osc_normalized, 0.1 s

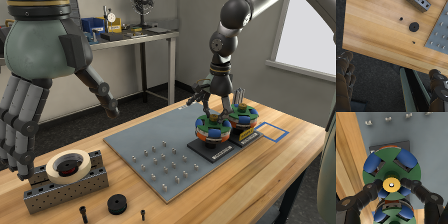R 415 -194 144, 0 1 -100, 95 -31 0, 29, tips 0 -24 145, 23 102 129, 0 22 147, -23 103 129. L 430 279 338, 0 0 -100, 0 -100 0, 126, tips 0 76 145, 23 -74 147, 0 -74 147, -23 -74 147. Base. Camera 168 413 513, 51 -71 -49, -81 -58 0

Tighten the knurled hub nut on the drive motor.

[0.000, 0.002, 0.001, 0.000, 0.001, -0.059, 0.82, 0.000, 0.000, 0.000, 0.000, 0.000, 0.000, 0.000, -0.015, 0.000, 0.000, 0.000, 0.000, 0.000, 0.000, 0.000, 0.000, 0.000, 0.000, -1.00, 0.000, 0.000, 0.000, 0.000, 0.000, 0.000, 0.000, 0.000, 0.000, 0.000, 0.000, 0.000, 0.000, 0.000, 0.000]
